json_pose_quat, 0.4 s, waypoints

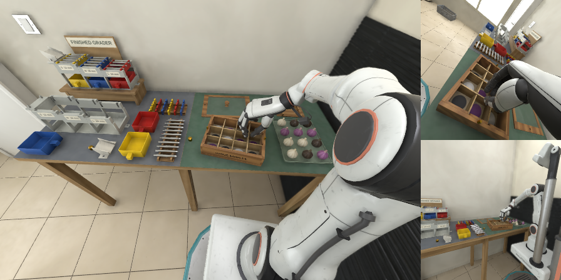R 511 66 92, 1 9 -100, 9 99 9, 8, tips 21 52 177, 33 81 178, 9 81 177, -14 58 87, -31 57 81. Base. Camera 17 168 614, 63 10 -77, 16 -99 0
{"arm": {"position": [0.511, 0.066, 0.092], "rotation": [0.004, 0.044, 0.998, 0.045], "gripper": 0.008, "thumb": [0.021, 0.052, 0.177], "index": [0.033, 0.081, 0.178], "middle": [0.009, 0.081, 0.177], "ring": [-0.014, 0.058, 0.087], "little": [-0.031, 0.057, 0.081]}, "base": [0.000, 0.000, 0.000]}

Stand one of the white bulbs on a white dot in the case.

{"arm": {"position": [0.511, 0.066, 0.129], "rotation": [0.006, 0.044, 0.998, 0.047], "middle": [0.008, 0.081, 0.177], "ring": [-0.014, 0.057, 0.092], "little": [-0.030, 0.057, 0.083]}}
